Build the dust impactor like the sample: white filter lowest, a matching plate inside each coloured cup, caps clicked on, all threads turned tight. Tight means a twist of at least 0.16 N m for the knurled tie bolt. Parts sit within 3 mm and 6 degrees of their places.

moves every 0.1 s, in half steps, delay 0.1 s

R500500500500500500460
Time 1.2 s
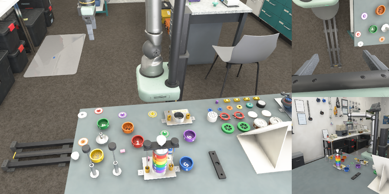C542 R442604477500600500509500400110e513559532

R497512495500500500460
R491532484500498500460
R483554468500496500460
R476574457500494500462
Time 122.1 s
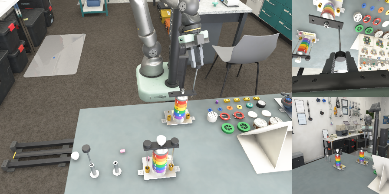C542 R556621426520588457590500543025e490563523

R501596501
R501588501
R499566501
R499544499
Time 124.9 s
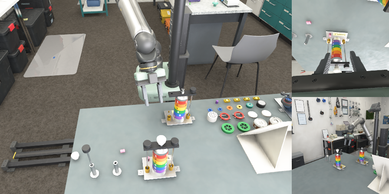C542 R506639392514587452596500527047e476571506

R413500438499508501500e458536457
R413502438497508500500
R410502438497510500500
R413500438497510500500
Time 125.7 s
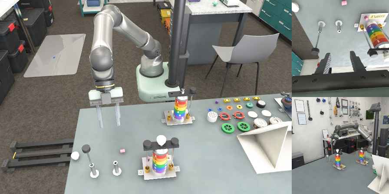C542 R466640364508585449599500514047e462590484

R416508441497510500500
R431518451497508500500
R457526470
R478520486
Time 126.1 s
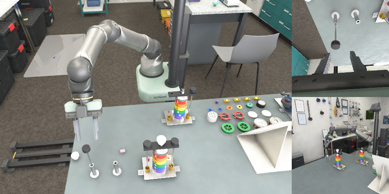C542 R451643354505585447600500509047e461602474

R493510493
hold
hold
R500516500e492508500
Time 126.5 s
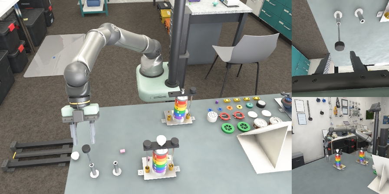C542 R451645353505585447600500509047e460603473

R500534500
R500538500
R500532500
R500520500
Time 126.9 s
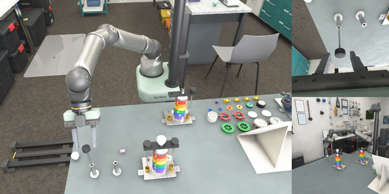C542 R450652353505585447600500509047e458605474

hold
hold
hold
R500500500500500500460
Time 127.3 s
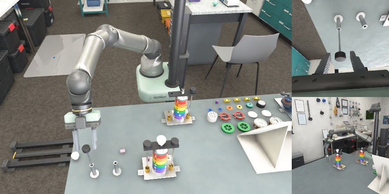C542 R450653353505585447600500509047e458605474

R500500500500500500460
R500500500500500500467
hold
R500498500
R500484500
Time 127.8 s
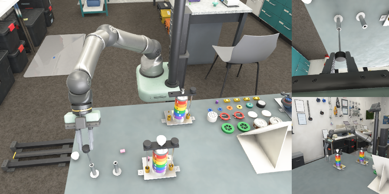C542 R450653353505585447600500509025e458605474

R500466500
R500446500
R500434500
R500436500
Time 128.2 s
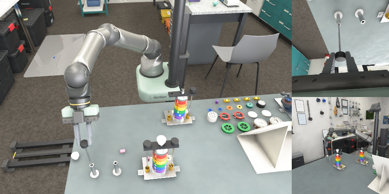C542 R450642353505585447600500509025e461603473

R503446503
R515454513
R533456527
R551460545
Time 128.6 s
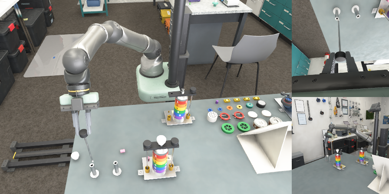C542 R454631356505585447600500509025e464597475

R567466560e504436568
R574470567e511436572
R576472565e522438568
R576472565e529442566
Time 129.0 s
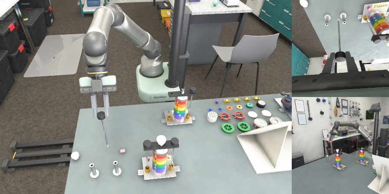C542 R470624370504584447600500509025e467583491

R574472567e535446563
R574472567e540450563
R576470565e546454563
R576470565e552456562
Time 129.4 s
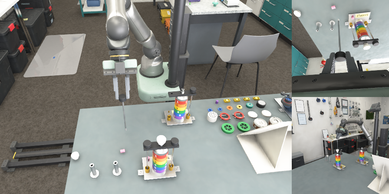C542 R487617385505584447600500509025e476571506

R574470567e557460562
R574470567
R574472564e567470563
R574474564e543480557
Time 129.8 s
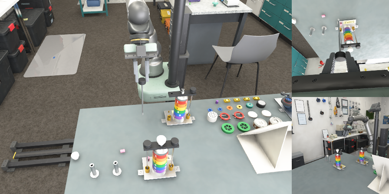C542 R504611399505584447600500509025e491563521

R570474563e513492552
R571472564e490498544
R574470567
R571472564
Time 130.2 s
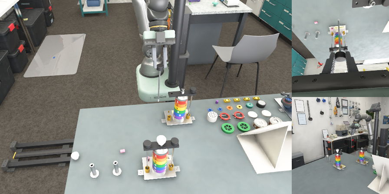C542 R520606414504585447600501509025e491562531

R567480560
R549498544
R528512525
R513512509e487504499
